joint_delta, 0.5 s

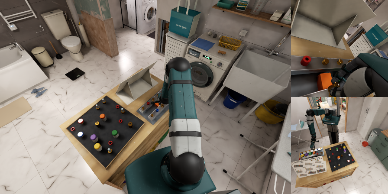R joints 19 64 104 -25 0, 581 -162 109, 0 0 -100, 94 -33 0, 6, tips 15 36 124, 24 57 126, 6 57 126. Torso joints 936. Base. Head -18 52. Camera 12 149 1001, 59 -19 -79, -31 -95 0

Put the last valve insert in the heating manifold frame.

R529514478509494494t501516494i498490496m500493497 B500500500
